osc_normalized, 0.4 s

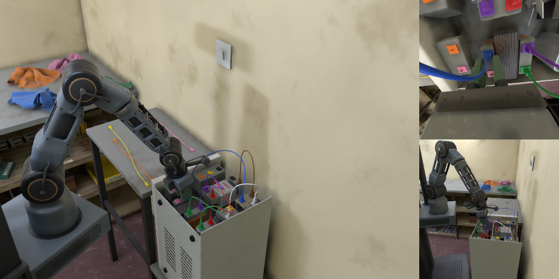R 387 -244 72, 22 -7 -97, -34 -94 -1, 18. Camera -425 -899 968, 69 47 -55, 57 -82 1

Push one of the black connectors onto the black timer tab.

[-0.123, 0.046, 0.527, -0.037, 0.020, 0.042, 0.62]
